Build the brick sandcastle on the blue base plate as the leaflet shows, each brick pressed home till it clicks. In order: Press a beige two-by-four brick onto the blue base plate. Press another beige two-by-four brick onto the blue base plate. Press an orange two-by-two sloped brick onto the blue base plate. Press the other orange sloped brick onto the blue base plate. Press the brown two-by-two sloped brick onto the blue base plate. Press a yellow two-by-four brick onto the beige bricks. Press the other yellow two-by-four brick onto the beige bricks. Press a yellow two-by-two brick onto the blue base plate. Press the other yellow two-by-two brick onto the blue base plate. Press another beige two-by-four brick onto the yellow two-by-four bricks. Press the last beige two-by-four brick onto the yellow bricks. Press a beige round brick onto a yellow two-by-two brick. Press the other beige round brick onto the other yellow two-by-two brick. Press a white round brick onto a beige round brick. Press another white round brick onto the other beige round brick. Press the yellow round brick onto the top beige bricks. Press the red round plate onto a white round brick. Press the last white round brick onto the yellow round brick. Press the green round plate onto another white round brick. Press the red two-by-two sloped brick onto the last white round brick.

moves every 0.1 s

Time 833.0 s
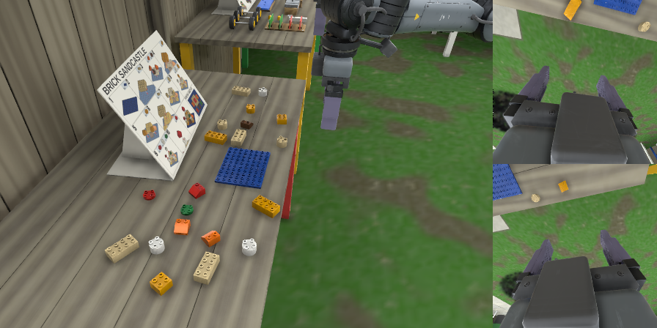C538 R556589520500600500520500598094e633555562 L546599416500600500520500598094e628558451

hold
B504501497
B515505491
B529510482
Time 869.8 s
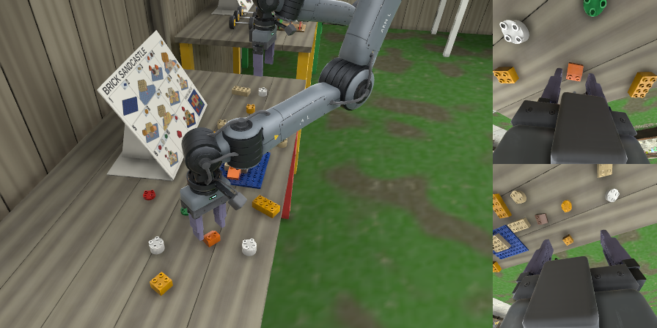C538 R517626534500600500537500593094e601592562 L483657389500600500577500564048e558591437

hold
hold
hold
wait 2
L501503500500501500500
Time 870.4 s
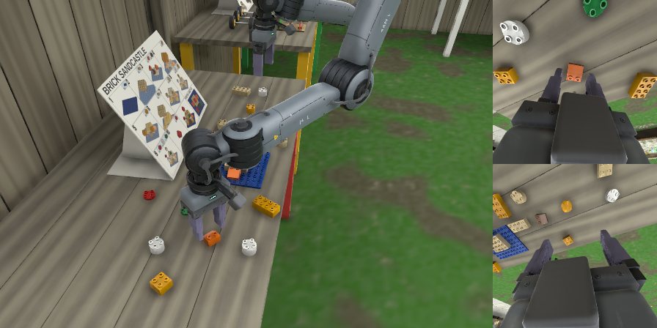C538 R517626535500600500537500593094e601592562 L483658389500600500577500564048e558591437

L501506500500502500500
L501510500
L500513500500500500460
L500510500500500500460
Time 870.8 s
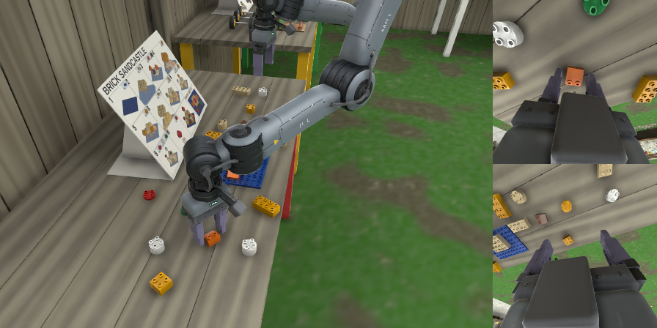C538 R517626535500600500537500593094e601592562 L483662389500600500578500563048e558591435

L500506500500500500460
L500503500
L501501500500500500462
hold
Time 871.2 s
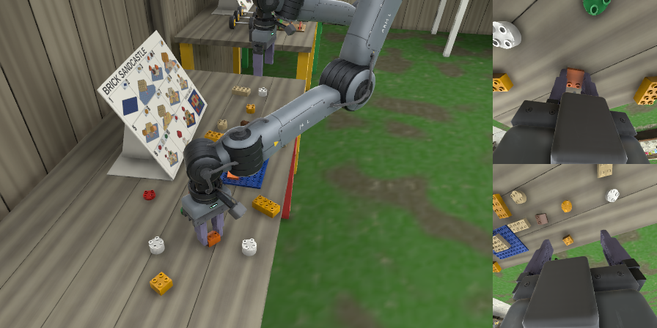C538 R517626535500600500537500593094e601592562 L483663389500600500578500563031e558591435

L500501500
hold
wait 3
L500495500
L500489500
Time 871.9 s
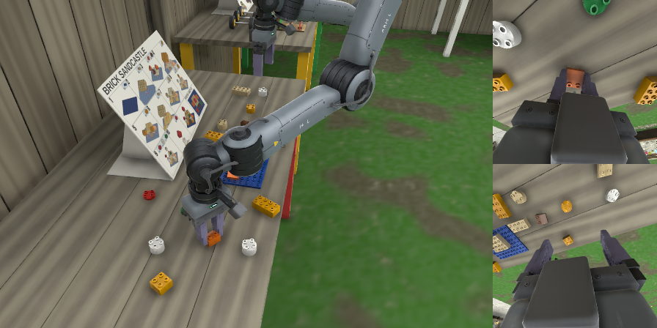C538 R517626535500600500537500593094e601592562 L483662389500600500578500563031e558591435

L500482500
L500478501
L500481501
L500486500
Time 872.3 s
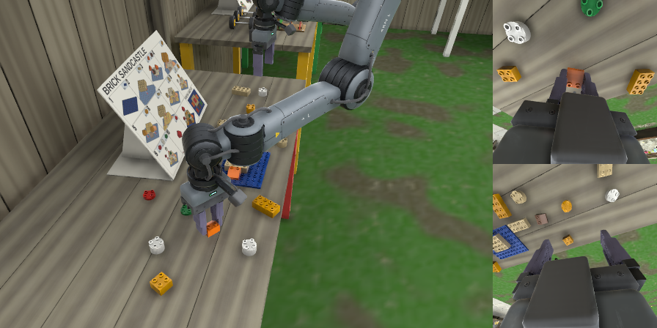C538 R517626535500600500537500593094e601592562 L483654389500600500578500563031e558591438

hold
L500498500
hold
hold
B499499499
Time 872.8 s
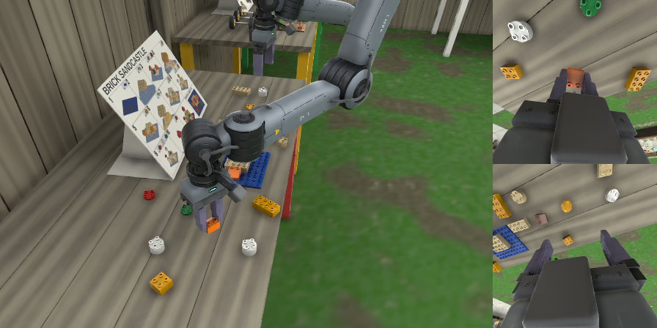C538 R517626535500600500537500593094e601592562 L483652389500600500578500563031e558591438

B495494491
B488484475
B480474459
B473466446
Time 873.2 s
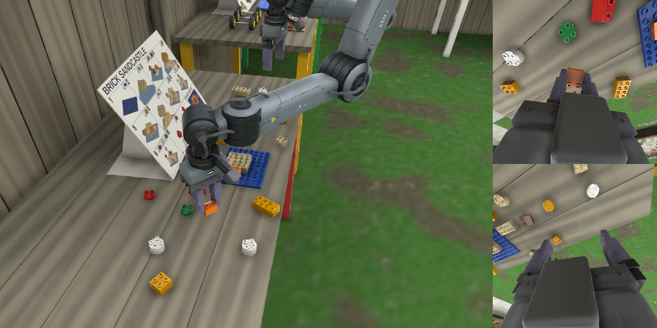C538 R528626548500600500545500589094e612592567 L482652407500600500583500555031e560591446

B469462438
B468460435
B470462439
B474467447
